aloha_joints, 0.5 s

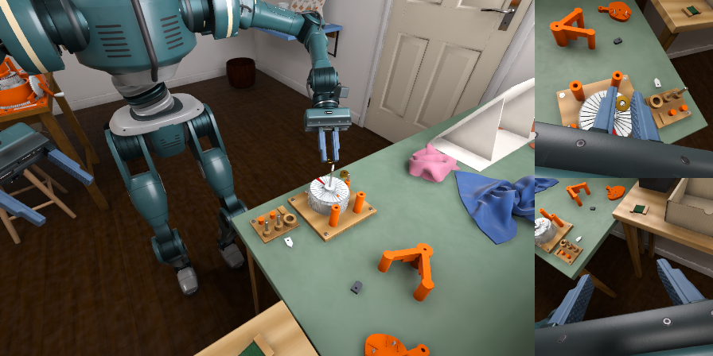R joints -4 80 -1 134 -104 43 5, 417 -237 283, 58 50 -64, 65 -76 -1, 81. L joints 4 74 -25 117 -120 29 7, 467 294 170, 67 -39 -63, -51 -86 1, 19. Torso joints 414. Base. Camera 849 -111 570, -65 38 -65, 53 85 -3
[0.069, 1.287, -0.444, 2.046, -2.089, 0.506, 0.120, 0.17, -0.069, 1.403, -0.024, 2.341, -1.809, 0.747, 0.080, 0.74, 0.414, 0.000, 0.000, 0.000]

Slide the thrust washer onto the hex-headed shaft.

[0.074, 1.302, -0.457, 2.011, -2.025, 0.474, 0.058, 0.00, -0.069, 1.403, -0.024, 2.341, -1.809, 0.747, 0.080, 0.74, 0.414, 0.000, 0.000, 0.000]
